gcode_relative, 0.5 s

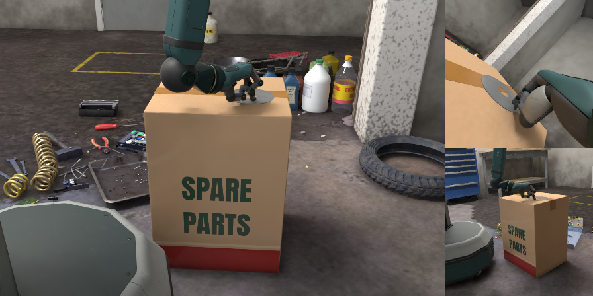R 576 -30 469, 59 -5 -81, 80 -7 59, 0, tips 21 45 80, 17 49 125, 6 44 75. Camera -164 -740 830, 60 67 -44, 74 -67 1

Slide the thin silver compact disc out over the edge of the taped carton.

G91 G1 X-40.8 Y-40.1 Z-0.1 A0.3 B0.4 C-5.2 S0.0
M100 (index) -0.6 0.7 -0.2
